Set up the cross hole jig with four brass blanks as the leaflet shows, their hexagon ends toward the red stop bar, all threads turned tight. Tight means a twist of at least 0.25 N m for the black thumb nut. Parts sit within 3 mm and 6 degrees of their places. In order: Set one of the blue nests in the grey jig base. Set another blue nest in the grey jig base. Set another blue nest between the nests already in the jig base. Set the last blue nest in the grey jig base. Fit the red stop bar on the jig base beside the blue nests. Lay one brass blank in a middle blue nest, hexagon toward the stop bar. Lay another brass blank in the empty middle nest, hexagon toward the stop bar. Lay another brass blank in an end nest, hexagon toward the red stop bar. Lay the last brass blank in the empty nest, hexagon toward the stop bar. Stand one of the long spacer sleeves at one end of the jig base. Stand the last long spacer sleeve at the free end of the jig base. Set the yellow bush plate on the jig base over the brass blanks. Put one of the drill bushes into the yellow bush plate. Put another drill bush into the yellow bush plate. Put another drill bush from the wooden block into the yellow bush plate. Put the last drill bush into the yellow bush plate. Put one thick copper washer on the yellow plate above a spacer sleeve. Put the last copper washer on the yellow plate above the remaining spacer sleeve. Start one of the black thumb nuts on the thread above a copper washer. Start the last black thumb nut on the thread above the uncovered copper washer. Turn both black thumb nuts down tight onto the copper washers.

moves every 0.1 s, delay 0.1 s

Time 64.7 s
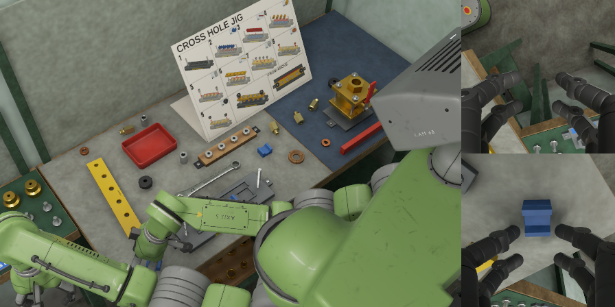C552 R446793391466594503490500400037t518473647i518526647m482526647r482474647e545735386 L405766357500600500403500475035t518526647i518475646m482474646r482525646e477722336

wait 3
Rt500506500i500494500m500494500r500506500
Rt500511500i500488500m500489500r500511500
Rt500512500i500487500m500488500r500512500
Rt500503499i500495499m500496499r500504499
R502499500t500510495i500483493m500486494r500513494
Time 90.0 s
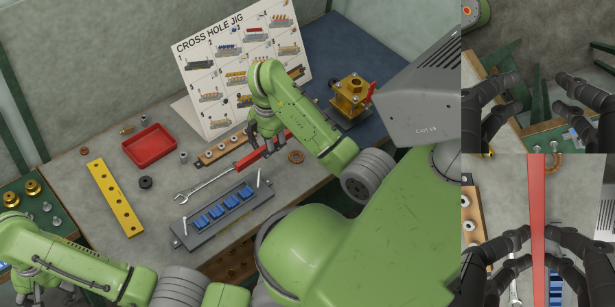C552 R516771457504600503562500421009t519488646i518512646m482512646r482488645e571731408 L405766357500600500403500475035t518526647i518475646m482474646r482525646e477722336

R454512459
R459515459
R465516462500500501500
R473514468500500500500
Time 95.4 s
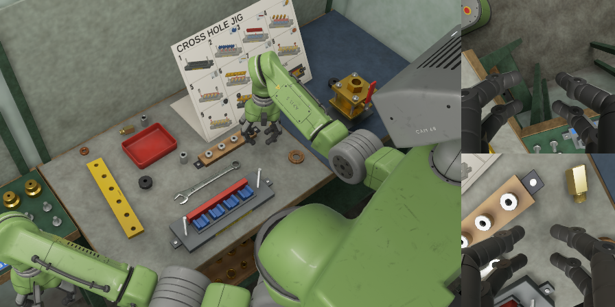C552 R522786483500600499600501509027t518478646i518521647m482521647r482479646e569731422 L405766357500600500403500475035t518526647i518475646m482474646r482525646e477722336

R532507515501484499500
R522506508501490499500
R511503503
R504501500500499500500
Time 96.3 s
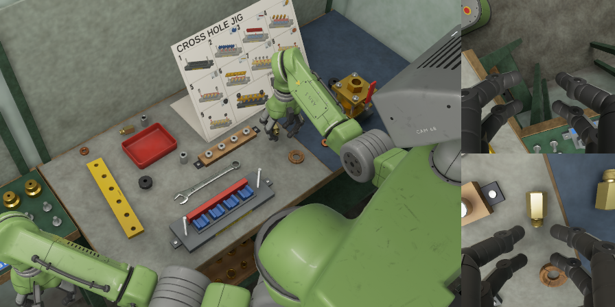C552 R535789489500600500595500530027t518478646i518521647m482521647r482479646e576732424 L405766357500600500403500475035t518526647i518475646m482474646r482525646e477722336

R501512499
R501509500
R501506499
hold
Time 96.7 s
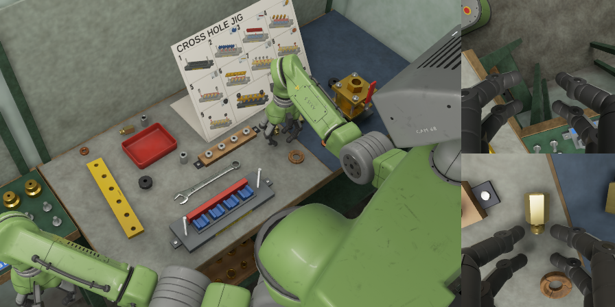C552 R535794489500600499595500530027t518478646i518521647m482521647r482479646e576734424 L405766357500600500403500475035t518526647i518475646m482474646r482525646e477722336

hold
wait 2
Rt500503500i500497500m500497500r500502500
Rt500505500i500495500m500494500r500505500
Ri500495500
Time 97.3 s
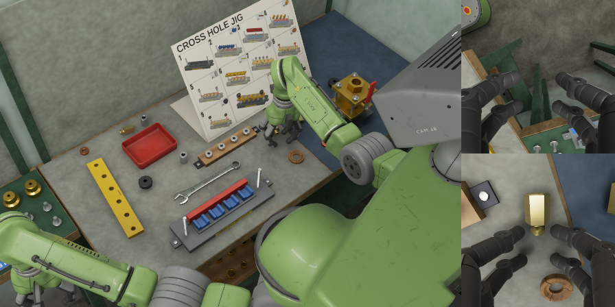C552 R535795489500600500595500530026t518479646i518521647m482521647r482479646e576734424 L405766357500600500403500475035t518526647i518475646m482474646r482525646e477722336

Rt500505500i500495500m500494500r500505500
Rt500505500i500495500m500494500r500505500
Rt500505500i500495500m500494500r500505500
Rt500499500i500499500m500494500r500505500
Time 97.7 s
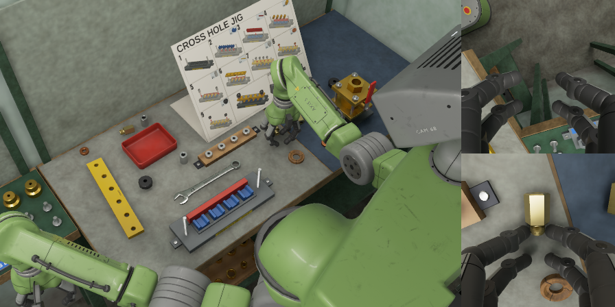C552 R535795489500600500595500530014t518485647i518515647m482514647r482485646e576734424 L405766357500600500403500475035t518526647i518475646m482474646r482525646e477722336

Rm500494500r500505500
Rm500494499r500505500
Rr500505500
Rm500497500r500505500
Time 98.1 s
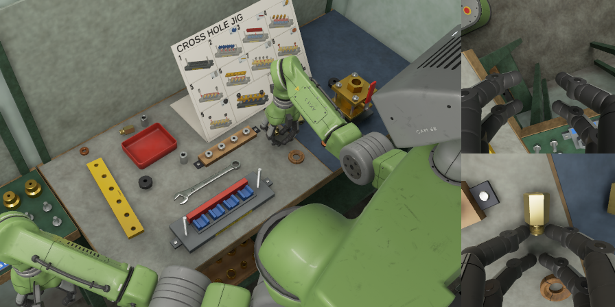C552 R535795489500600500595500530015t518484647i518515647m482506647r482491647e576734424 L405766357500600500403500475035t518526647i518475646m482474646r482525646e477722336

Rt500506498i500490497m500492497r500507497
Rt500512495i500482492m500484492r500514492
Rt500516493i500477489m500479487r500520488
hold
R501494500m500480489
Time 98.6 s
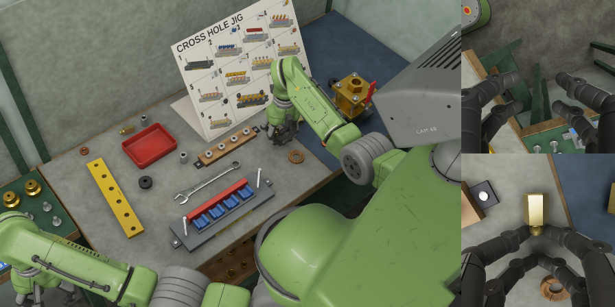C552 R535795489500600500595500530011t518486646i518512646m482504646r482494646e576734424 L405766357500600500403500475035t518526647i518475646m482474646r482525646e477722336

R501488500
R501482500
R499479497
R487479489501498500500
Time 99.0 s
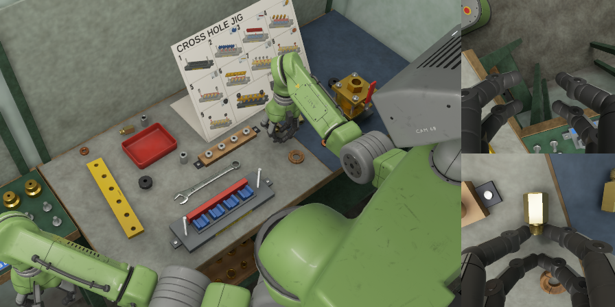C552 R535791489500600500595500530010t518486646i518512646m482504646r482494646e576733424 L405766357500600500403500475035t518526647i518475646m482474646r482525646e477722336

R474481478500495500500
R465480467500494500500
R461479458500493500500
R462479452500492500500
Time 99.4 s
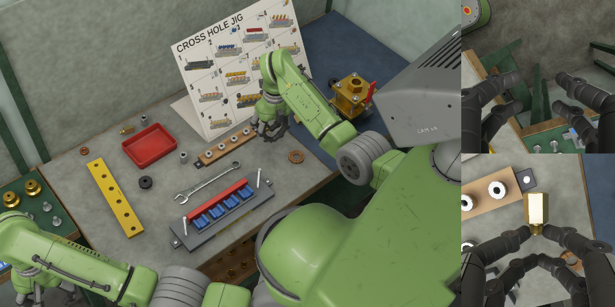C552 R525783481500600500594500535010t518486646i518512646m482504646r482494646e572731420 L405766357500600500403500475035t518526647i518475646m482474646r482525646e477722336

R467481448500491500500
R474482444500491501500
R480485441499491501500
R487495439499491500500
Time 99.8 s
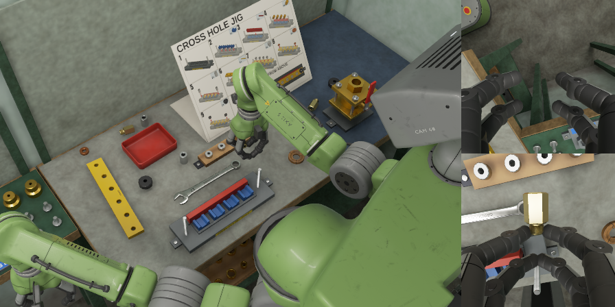C552 R510774459500600501588499547010t518486646i518512646m482504646r482494646e568729410 L405766357500600500403500475035t518526647i518475646m482474646r482525646e477722336

R493506439499492500500
R499513443499492500500
R503515451499493500500
R505517466499496500500
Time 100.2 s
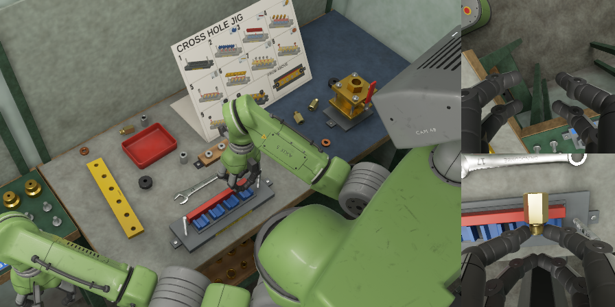C552 R505776433500600501582500558010t518486646i518512646m482504646r482494646e572732399 L405766356500600500403500475035t518526647i518475646m482474646r482525646e477722336

R504516481499498501500
R502510492
hold
R501499500500500500500
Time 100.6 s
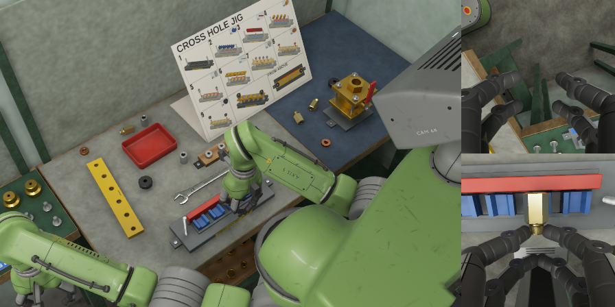C552 R506782423500600500579500561010t518486646i518512646m482504646r482494646e576737394 L405766357500600500403500475035t518526647i518475646m482474646r482525646e477722336

hold
hold
R503500500
R504502501
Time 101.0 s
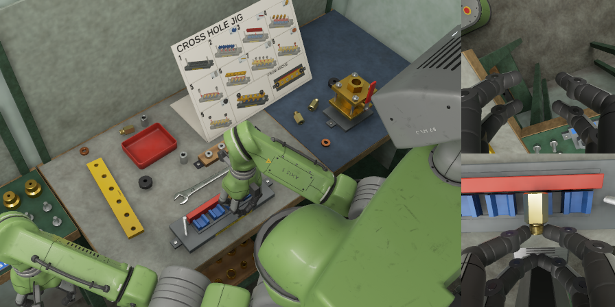C552 R506782423500600500579500561010t518486646i518512646m482504646r482494646e576737394 L405766357500600500403500475035t518526647i518475646m482474646r482525646e477722336

R503505501
R501507501
R501508500
R501508499
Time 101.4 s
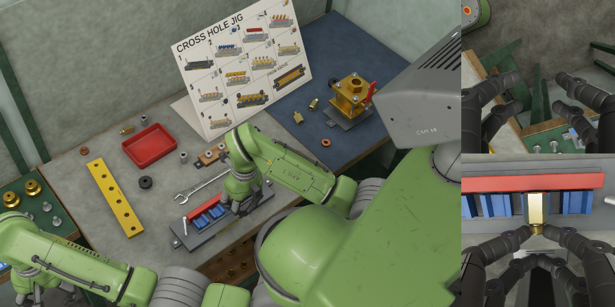C552 R506785423500600500579500561010t518486646i518512646m482504646r482494646e577738394 L405766357500600500403500475035t518526647i518475646m482474646r482525646e477722336

R502508500
R502507500
R502504500
hold
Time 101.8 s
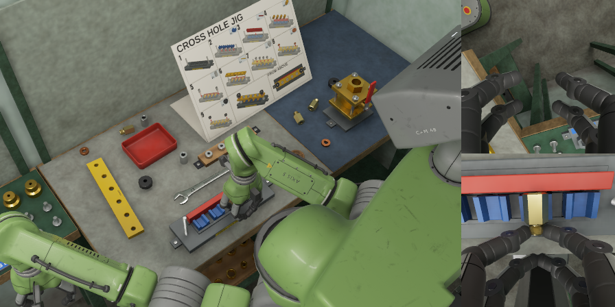C552 R507788423500600500579500561010t518486646i518512646m482504646r482494646e577739394 L405766357500600500403500475035t518526647i518475646m482474646r482525646e477722336

hold
Rt500511496i500484493m500485492r500515493
R501499500t500504499i500494498m500495498r500505498
Rt500499500i500501500m500501500r500499500
Rt500499500i500501500m500501500r500499500
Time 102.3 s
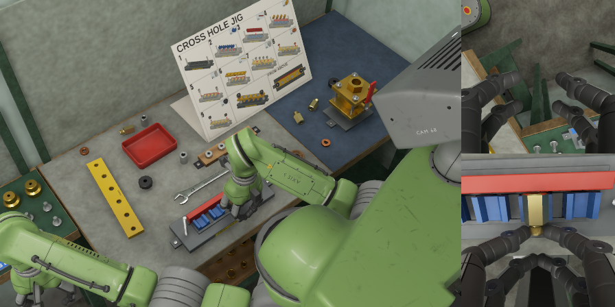C552 R507788423500600500579500561012t518485647i518513647m482505646r482493646e577739394 L405766357500600500403500475035t518526647i518475646m482474646r482525646e477722336

Rt500498500i500501500m500501500r500499500
R501499500t500498500i500502500m500502500r500498500
R501494500t500494500i500505500m500507500r500493500
R501488500t500493500i500507500m500514500r500488500
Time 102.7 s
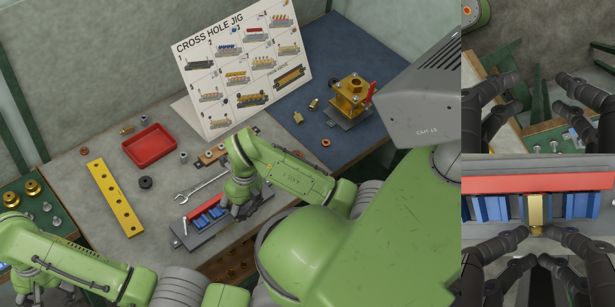C552 R506788423500600500579500561017t518482647i518515647m482507646r482491646e577739394 L405766357500600500403500475035t518526647i518475646m482474646r482525646e477722336

R502483499t500496500r500489500
R502480502500502500500t501500500
R502480514500513500500m500504500
R502481529500526500500t500501500
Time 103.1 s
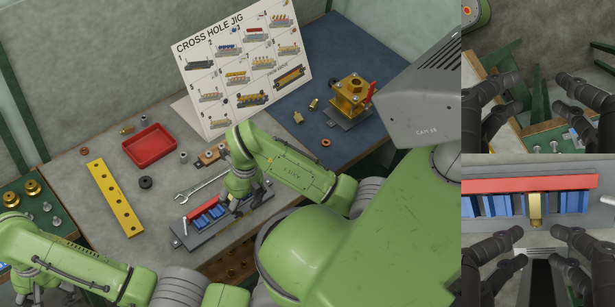C552 R507780426499600500584500555028t519478647i518521647m482521646r482479646e576736395 L405766356500600500403500475035t518526647i518475646m482474646r482525646e477722336

R503480541500537499500
R504478548500544499500
R506483550500546500500e487488524
R509491550501547500500e491492525
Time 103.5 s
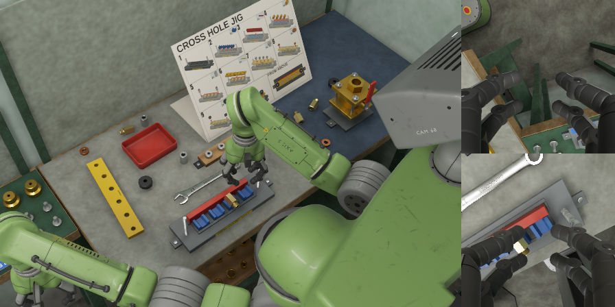C552 R508772445500600500600500497028t518478647i518522647m482521646r482479646e570731404 L405766357500600500403500475035t518526647i518475646m482474646r482525646e477722336

R512500549501547500500
R513507547501547500500
R515509547501547500500
R517510546501547500500
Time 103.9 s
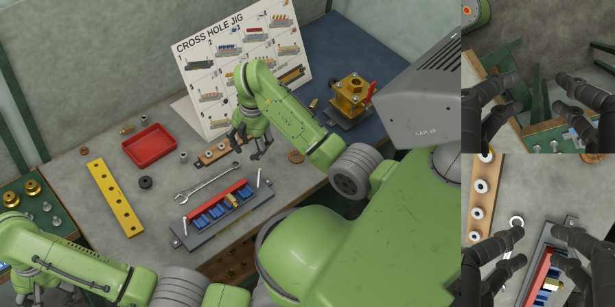C552 R512773463501600500579499439028t518478647i518522647m482521646r482479646e568731413 L405766356500600500403500475035t518526647i518475646m482474646r482525646e477722336

R518510545501547500500
R520510544501547500500
R523510543501547501500
R525510542501547501500
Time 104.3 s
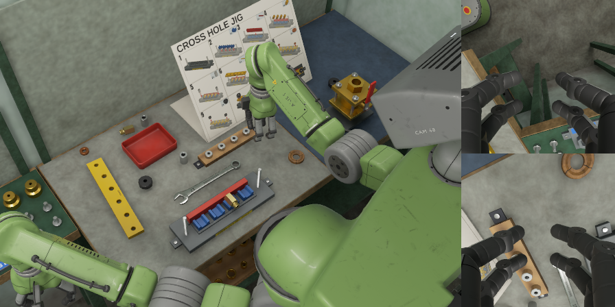C552 R520778483501600499521499402028t518478647i518522647m482521646r482479646e567733424 L405766357500600500403500475035t518526647i518475646m482474646r482525646e477722336

R527510541501547500500
R529510540501547500500
R531510539501547500500
R532510538501547500500
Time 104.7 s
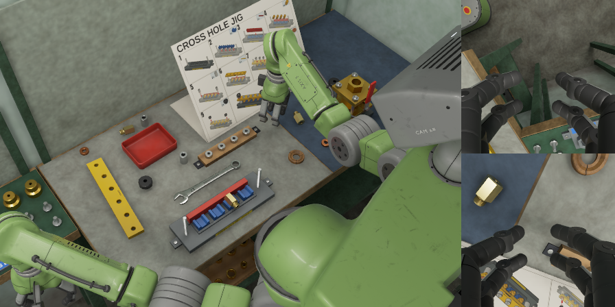C552 R532783501500600499453499412028t518478647i518522647m482521646r482479646e570732434 L405766357500600500403500475035t518526647i518475646m482474646r482525646e477722336

R532510535501543500500
R529509529501537500500
R522508521501528500500
R515506514501519500500
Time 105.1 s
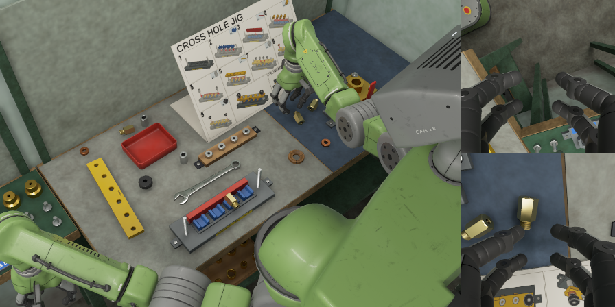C552 R545787515500600499411500454028t518478647i518522647m482521646r482479646e575728444 L405766357500600500403500475035t518526647i518475646m482474646r482525646e477722336

R508503506501510500500
R503500501
hold
hold
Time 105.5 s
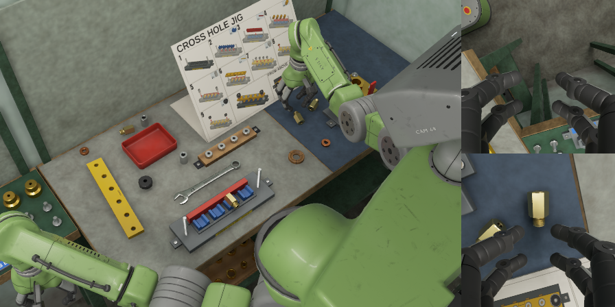C552 R547789518500600500406500466028t518478647i518522647m482521646r482479646e576726446 L405766357500600500403500475035t518526647i518475646m482474646r482525646e477722336

hold
hold
R501499498
hold
hold
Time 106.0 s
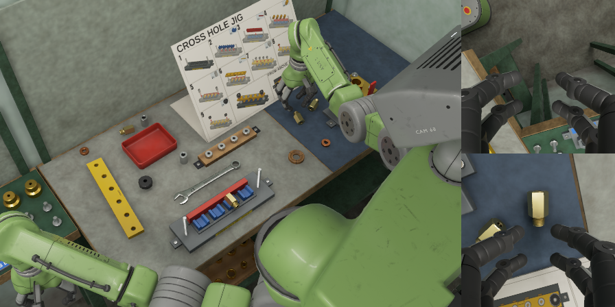C552 R547789518500600500406500466028t518478647i518522647m482521646r482479646e576726446 L405766357500600500403500475035t518526647i518475646m482474646r482525646e477722336

hold
R501504499
R501509499
R501512499
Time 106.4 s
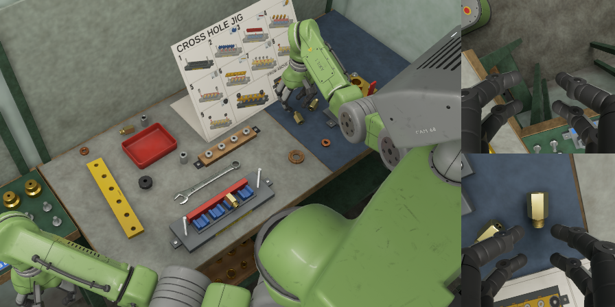C552 R547790518500600500406500466028t518478647i518522647m482521646r482479646e576726446 L405766357500600500403500475035t518526647i518475646m482474646r482525646e477722336

R500511499
R500509499500500501500
R501506499
R501502499
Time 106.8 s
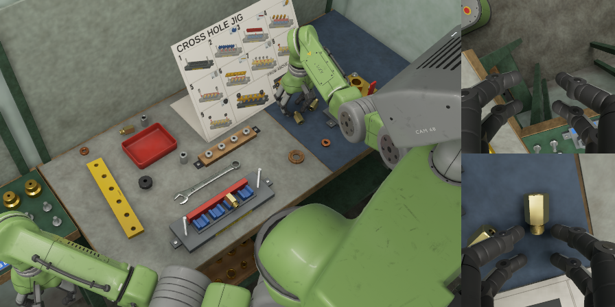C552 R547795518500600499406499466028t518478647i518522647m482521646r482479646e576726446 L405766357500600500403500475035t518526647i518475646m482474646r482525646e477722336

hold
hold
Rt500505500i500494500m500495500r500504500
hold
Rt500505500i500494500m500495500r500504500
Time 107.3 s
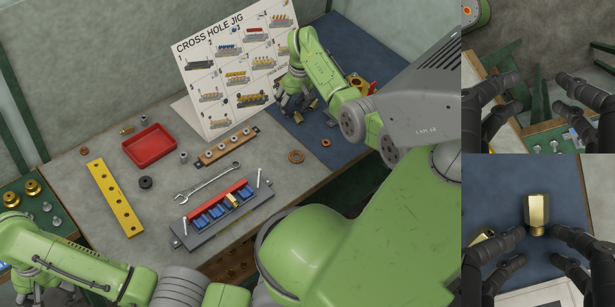C552 R547795518499600500406499466022t518481647i518519647m482519647r482481646e576727446 L405766357500600500403500475035t518526647i518475646m482474646r482525646e477722336

Rt500505500i500494499m500495500r500504500
Rt500505500i500494500m500495500r500504500
Rt500503500i500497500m500495500r500504500
Rt500500499i500500499m500495500r500505500
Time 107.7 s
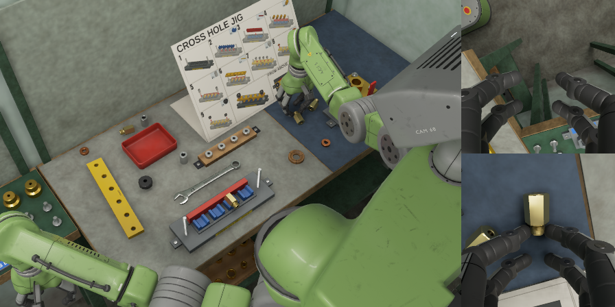C552 R547795518499600500406499466013t518485647i518514648m482513647r482486646e576727446 L405766357500600500403500475035t518526647i518475646m482474646r482525646e477722336

Rm500495500
Rm500495500r500505500
Rm500495500r500505500
Rm500495500r500505500
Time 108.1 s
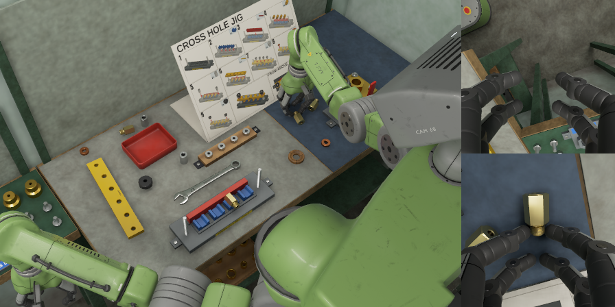C552 R547795518499600500406499466015t518485646i518515646m482508647r482490647e576727446 L405766357500600500403500475035t518526647i518475646m482474646r482525646e477722336

Rt500499500m500497500r500505500
Rt500505498i500492497m500493496r500507496
Rt500511496i500484494m500484492r500515492
Rt500516494i500479491m500479488r500520488
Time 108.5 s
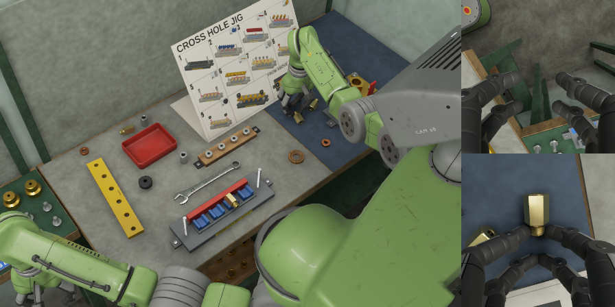C552 R547795518499600500406499466012t518485646i518513646m482505647r482493646e576727446 L405766357500600500403500475035t518526647i518475646m482474646r482525646e477722336

hold
R501495499
R501487499t500513494i500480491r500519490
R495484493500493500500m500479489r500520490
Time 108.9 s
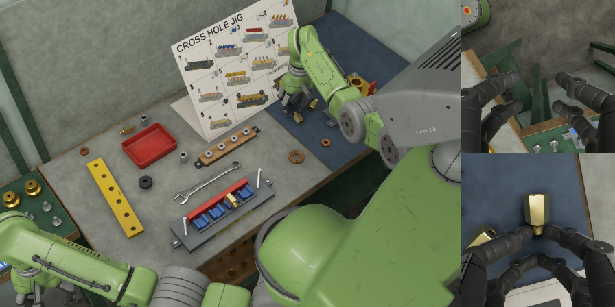C552 R547794518499600500406499466005t518489645i518510645m482504646r482494646e576727446 L405766357500600500403500475035t518526647i518475646m482474646r482525646e477722336

R484490482500481500500t500507497i500488495m500480490r500519491
R473492471500468500500t500508497i500488495m500479489r500520490
R468493464500460499500t500495504i500505504m500500501r500501501
R478495474500472500500t500499503i500502504r500502501
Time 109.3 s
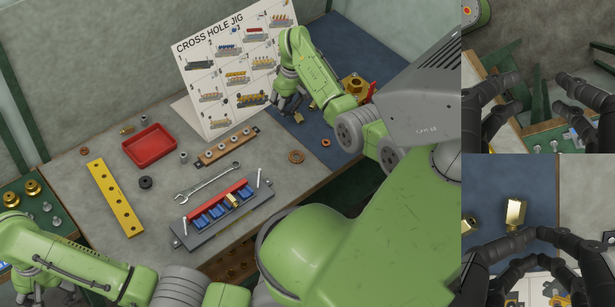C552 R536789507500600500428500430000t518492645i518505644m482505647r482493647e572731439 L405766357500600500403500475035t518526647i518475646m482474646r482525646e477722336

Rt500501502i500500502m500499500
Rt500505500i500497500
Rt500504499i500495498m500493497r500508497
R504499502500502500500t500504498i500493497m500491496r500510496
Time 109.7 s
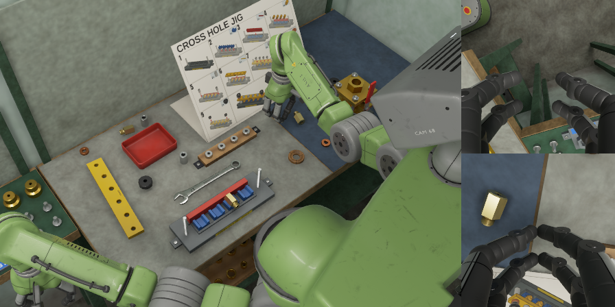C552 R534788505500600500435500424000t518493647i518507647m482506648r482493648e572732437 L405766357500600500403500475035t518526647i518475646m482474646r482525646e477722336

R510496508500510500500t500498498i500500498m500498497r500502497
R517495516500518500500t500490500i500510500m500509499r500491499
R525497523500526500500t500486500i500515500m500515499r500485499
R528500525500529500500i500514501r500486500
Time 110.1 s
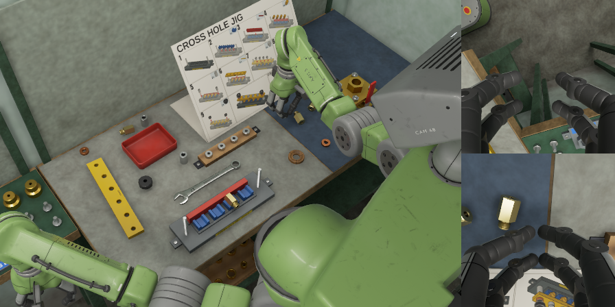C552 R539787510500600500422500437007t518487646i518510646m482510646r482490646e573730440 L405766357500600500403500475035t518526647i518475646m482474646r482525646e477722336

R523502522500525500500
R515504514500516500500
R508502506501508500500
R503500500501502500500
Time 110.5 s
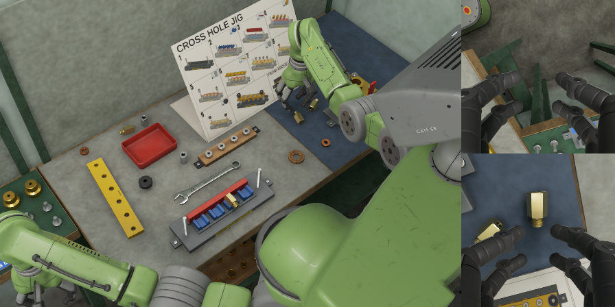C552 R548789518500600499406500465027t518479646i518521647m482521646r482479646e576726446 L405766357500600500403500475035t518526647i518475646m482474646r482525646e477722336

hold
hold
R500504499
R500510499
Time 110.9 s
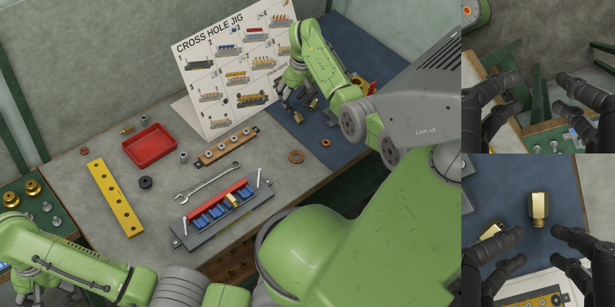C552 R548789518500600500406500465027t518479646i518522647m482521646r482479646e576726446 L405766357500600500403500475035t518526647i518475646m482474646r482525646e477722336

R500512499
R500511498
R501509498
R501506498
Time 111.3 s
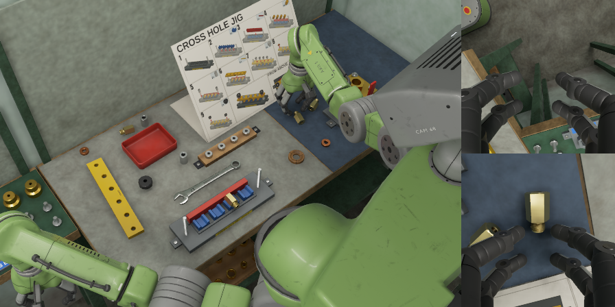C552 R547795518500600500406500465027t518479646i518522647m482521646r482479646e576727446 L405766357500600500403500475035t518526647i518475646m482474646r482525646e477722336

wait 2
R501499499
hold
Rt500502500i500497500m500498500r500502500
Rt500504500i500495500m500496500r500504500
Rt500504500i500495500m500496500r500504500
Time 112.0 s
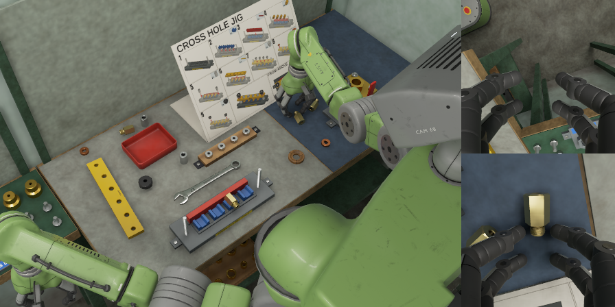C552 R547795518500600500406500465025t518480646i518520647m482520646r482479646e576727446 L405766357500600500403500475035t518526647i518475646m482474646r482525646e477722336

Rt500504500i500495500m500496500r500504500
Rt500504500i500495500m500496500r500504500
Rt500504500i500495500m500496500r500504500
Rt500504500i500498500m500496500r500505500
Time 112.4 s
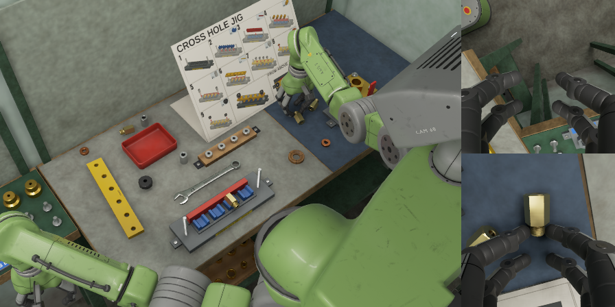C552 R547795518500600500406500465014t518485647i518515647m482515646r482485646e576727446 L405766357500600500403500475035t518526647i518475646m482474646r482525646e477722336

Rt500499500i500500499m500495500r500505500
Rr500505500
Rm500495500r500505500
Rm500495500r500505500
